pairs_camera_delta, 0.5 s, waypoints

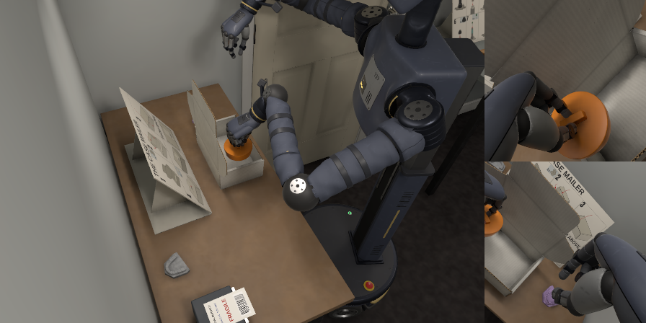R -18 -359 1278, -1 65 76, -80 45 -40, 5, tips 15 32 125, 16 61 126, 7 43 74, -10 40 66, -22 39 60. L -12 -60 1262, -1 65 76, 99 -11 11, 0, tips 15 -37 124, 16 -58 125, 7 -45 62, -10 -42 56, -22 -41 51. Base. Camera 1068, 1 -66 -75

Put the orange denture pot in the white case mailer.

R: position x=+0 y=+0 z=+0 rotation rx=-0.1 ry=+0.0 rz=+0.0 grip=+1 thumb thumb_x=+0 thumb_y=+0 thumb_z=+0 index index_x=-1 index_y=+0 index_z=+0 middle middle_x=+0 middle_y=+0 middle_z=+0 little little_x=+0 little_y=-1 little_z=-1 | L: position x=-48 y=-47 z=+48 rotation rx=+0.1 ry=-9.4 rz=-10.3 thumb thumb_x=+1 thumb_y=-16 thumb_z=-6 index index_x=+2 index_y=+15 index_z=-6 middle middle_x=+0 middle_y=+0 middle_z=+0 ring ring_x=-1 ring_y=+0 ring_z=+0 little little_x=+0 little_y=+0 little_z=+0
